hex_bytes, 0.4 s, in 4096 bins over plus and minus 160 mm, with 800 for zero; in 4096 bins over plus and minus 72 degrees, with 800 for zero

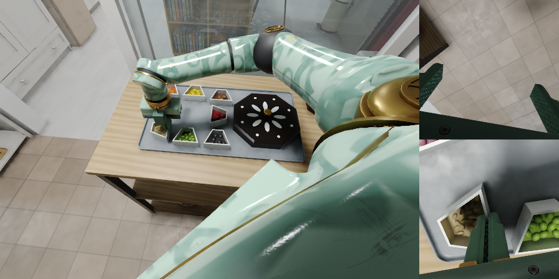R -142 508 365, 0 100 -1, 100 0 -3, 2. L -458 428 -124, 0 100 0, -76 0 -65, 110. Base. Camera 549, 0 85 53, 100 0 0

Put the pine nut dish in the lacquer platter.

80180A6927FE7FF808FFF800800800800800800000800800800
